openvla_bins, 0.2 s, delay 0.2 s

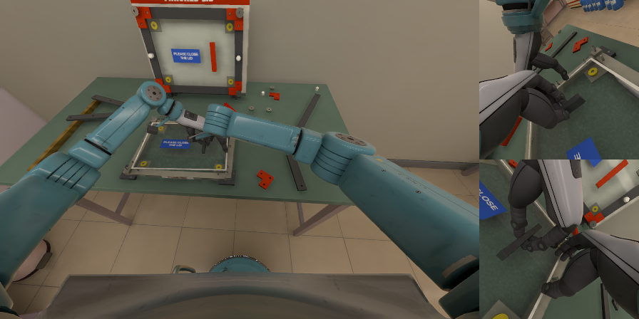R -53 -67 609, 9 56 82, -4 -82 57, 59, tips 15 10 124, 24 84 125, 6 84 125. L -132 -67 602, 8 57 82, -100 9 4, 5, tips 14 -36 123, 23 -55 125, 5 -56 125. Base. Head 0 55. Camera 500, 0 -57 -82

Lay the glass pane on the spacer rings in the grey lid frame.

128 129 128 128 128 128 158 128 128 128 128 128 128 128 128 128 128 129 129 128 128 128 0 128 128 128 128 128 128 128 128 128 128 128 128 128 128
